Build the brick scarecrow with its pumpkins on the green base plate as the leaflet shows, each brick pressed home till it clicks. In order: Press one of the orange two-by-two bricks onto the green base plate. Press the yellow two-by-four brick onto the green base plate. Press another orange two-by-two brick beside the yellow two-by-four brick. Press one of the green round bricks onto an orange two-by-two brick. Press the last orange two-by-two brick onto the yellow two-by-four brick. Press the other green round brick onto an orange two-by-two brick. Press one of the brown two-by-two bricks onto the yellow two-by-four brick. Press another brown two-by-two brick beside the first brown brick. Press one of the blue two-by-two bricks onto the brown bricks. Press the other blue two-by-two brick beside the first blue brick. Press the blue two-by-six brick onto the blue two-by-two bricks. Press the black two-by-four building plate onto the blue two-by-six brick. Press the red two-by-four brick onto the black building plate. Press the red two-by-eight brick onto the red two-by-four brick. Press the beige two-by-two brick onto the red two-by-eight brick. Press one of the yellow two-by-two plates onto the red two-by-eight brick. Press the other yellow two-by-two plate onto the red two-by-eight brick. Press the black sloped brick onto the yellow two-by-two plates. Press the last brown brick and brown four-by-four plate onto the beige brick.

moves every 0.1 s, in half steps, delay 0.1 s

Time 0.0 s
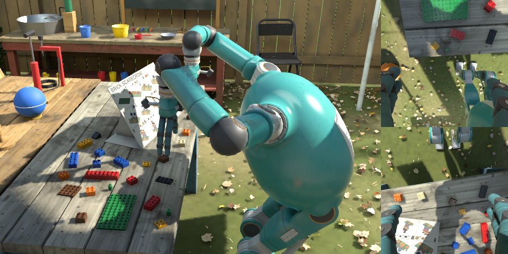C525 R501653638501600500479500402126t500425646i512574647m488574647e517607709 L484646540500600500520500598126t500575645i512426647m488426647e522614481

hold
R500492500e488516498 L500492500
R502478500e475530493 L502474500502500502500e502482500
R502466500500500502500e474530489 L502462500e502470500
R500464500e478522486 L500466500498500500500e500466500
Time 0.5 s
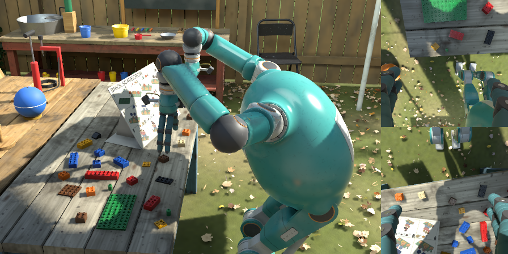C525 R501649638500600500479500402126t500425646i512574647m488574647e515610709 L484642540498600501521499598126t500575645i512426647m488426647e523612481

R498474500500500500500e482518487 L498478500e498470502
R498494502501500496500e486526489 L498494500e478514500
Re491518492 L498502500500500498500
R500504500500500500500
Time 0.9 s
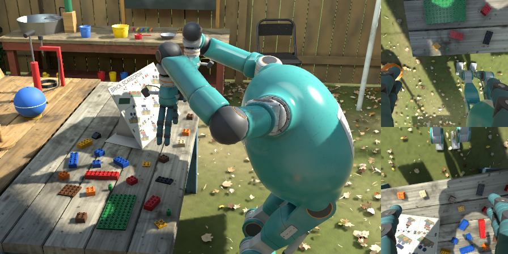C525 R501645638501600500479500402126t500425646i512574647m488574647e511615706 L484637540498600500521501598126t500575645i512426647m488426647e522607482

hold
hold
R498506510t500505500i500495500m500495500e508496512
R496520522t500512500i500488500m500488500e521488528
